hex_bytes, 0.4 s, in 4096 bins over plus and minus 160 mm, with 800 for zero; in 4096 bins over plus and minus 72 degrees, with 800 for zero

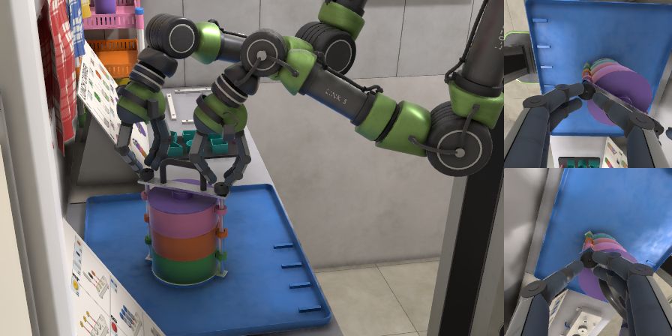R -186 541 1088, 0 100 0, 75 0 66, 12, tips 0 -15 145, 12 14 147, -12 14 147. L -46 540 1040, 0 100 1, -99 0 -13, 12, tips 0 15 146, 12 -14 147, -12 -15 147. Base. Camera 761, 1 45 89, 100 -2 0

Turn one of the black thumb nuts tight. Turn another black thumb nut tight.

7E97FC7F67F680D2D4E7D8008008008008008008008008008177F07F88048172D4E67800800800800800800800800800800800800
